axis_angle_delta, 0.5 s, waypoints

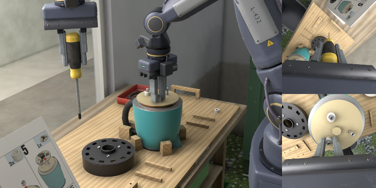R 471 20 181, 0 0 -100, -35 -94 0, 19. L 518 336 379, -1 0 -100, 82 57 -1, 29. Base. Camera -36 1041 652, 45 -81 -38, -88 -48 -2

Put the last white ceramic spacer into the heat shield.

right position: 0.0 0.1 1.4; gripper: 2.8
left position: 0.0 0.0 0.0; rotation: 1.00 0.08 -0.02 0.1; gripper: 0.0
base: 0.0 0.0 0.0
